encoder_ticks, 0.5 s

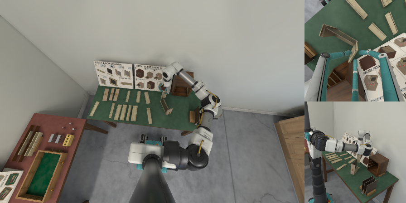R joints 76 27 -74 82 -104 97 -155, 562 -52 236, 0 1 -100, 89 46 0, 28, tips 0 -20 199, 17 10 200, -17 10 200. Torso joints 479. Base. Camera 37 0 1180, 39 5 -92, 12 -99 0
2913,2359,1207,2984,865,3153,282,28,0,-20,199,17,10,200,-17,10,200,479,0,0,2048

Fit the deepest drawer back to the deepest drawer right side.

2913,2359,1207,2984,865,3154,282,11,0,-11,199,9,5,200,-9,6,200,479,0,0,2048
